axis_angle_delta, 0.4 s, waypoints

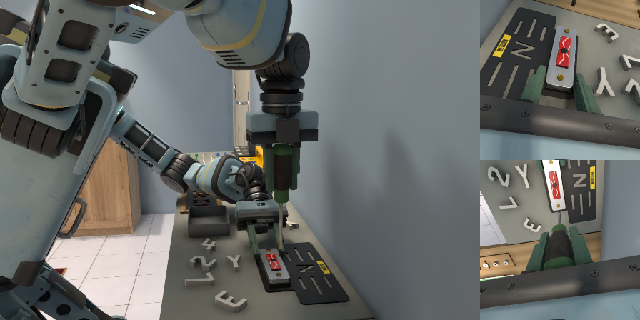R 447 -318 196, 1 1 -100, 100 -5 1, 29. L 457 -212 20, -9 -86 -50, -99 11 -1, 42. Base. Camera 235 -927 381, 22 95 -22, 97 -23 -1

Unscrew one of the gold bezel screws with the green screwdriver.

right position: -0.1 -0.1 -0.1; rotation: -0.01 -0.01 -1.00 9.1; gripper: 0.0
left position: 0.0 0.0 0.0; rotation: 0.81 0.54 0.21 0.2; gripper: 3.0
base: 0.0 0.0 0.0
